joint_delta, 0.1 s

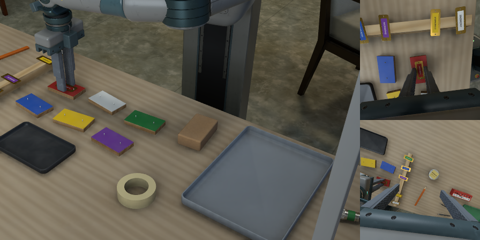R joints -23 129 23 96 125 -81 19, 539 -481 258, 0 0 -100, 0 -100 0, 128. L joints 93 -14 -97 83 93 -83 -1, 472 -236 24, 0 0 -100, -99 14 0, 24. Torso joints 542. Camera 1392 464 733, -75 -30 -59, -39 92 3

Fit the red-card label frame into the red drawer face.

L500500501499501499494535
